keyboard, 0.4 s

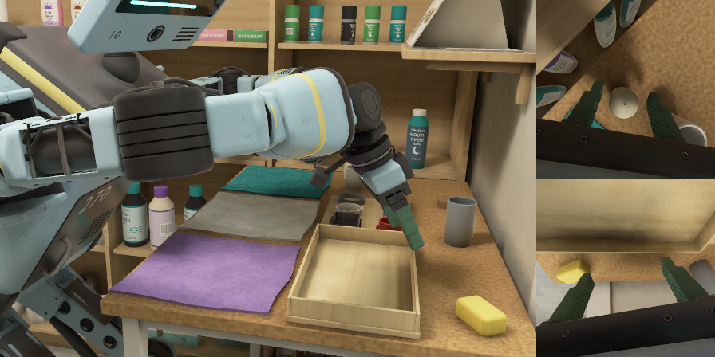R 217 300 777, 46 89 3, -8 1 100, 86. L 236 353 1402, 40 91 13, 33 -1 -95, 56. Base. Camera 397, 0 27 96, 100 -2 0

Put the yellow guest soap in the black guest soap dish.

R> d30 f9 s74 q7
